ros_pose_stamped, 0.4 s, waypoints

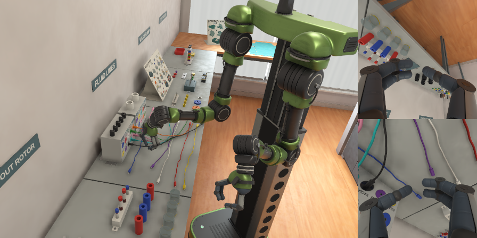R 506 -234 947, 9 6 -99, -43 90 2, 18, tips 0 -18 130, 12 17 131, -12 17 131. L 398 337 1088, 47 -6 -88, -16 97 -15, 17, tips 0 18 129, 12 -16 130, -12 -16 130. Base. Camera 865 930 1895, -35 -77 -53, -93 37 7
right_pose: {position: {x: 0.5061, y: -0.2336, z: 0.9467}, orientation: {x: -0.218, y: 0.974, z: 0.021, w: 0.052}}
right_gripper: {position: 0.0180}
right_thumb: {thumb_x: 0.0000, thumb_y: -0.0181, thumb_z: 0.1296}
right_index: {index_x: 0.0115, index_y: 0.0168, index_z: 0.1308}
right_middle: {middle_x: -0.0115, middle_y: 0.0172, middle_z: 0.1306}
left_pose: {position: {x: 0.3981, y: 0.3374, z: 1.0880}, orientation: {x: -0.098, y: 0.965, z: -0.055, w: 0.238}}
left_gripper: {position: 0.0172}
left_thumb: {thumb_x: 0.0000, thumb_y: 0.0179, thumb_z: 0.1293}
left_index: {index_x: 0.0115, index_y: -0.0165, index_z: 0.1301}
left_middle: {middle_x: -0.0115, middle_y: -0.0165, middle_z: 0.1301}
base: {forward: 0.0000, left: 0.0000, turn_left: 0.000}

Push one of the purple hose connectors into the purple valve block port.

right_pose: {position: {x: 0.4934, y: -0.1822, z: 0.8969}, orientation: {x: -0.373, y: 0.926, z: 0.018, w: 0.061}}
right_gripper: {position: 0.0179}
right_thumb: {thumb_x: 0.0000, thumb_y: -0.0185, thumb_z: 0.1299}
right_index: {index_x: 0.0115, index_y: 0.0167, index_z: 0.1309}
right_middle: {middle_x: -0.0115, middle_y: 0.0170, middle_z: 0.1309}
left_pose: {position: {x: 0.3982, y: 0.3373, z: 1.0881}, orientation: {x: -0.098, y: 0.965, z: -0.055, w: 0.238}}
left_gripper: {position: 0.0176}
left_thumb: {thumb_x: 0.0000, thumb_y: 0.0179, thumb_z: 0.1291}
left_index: {index_x: 0.0115, index_y: -0.0168, index_z: 0.1303}
left_middle: {middle_x: -0.0115, middle_y: -0.0168, middle_z: 0.1303}
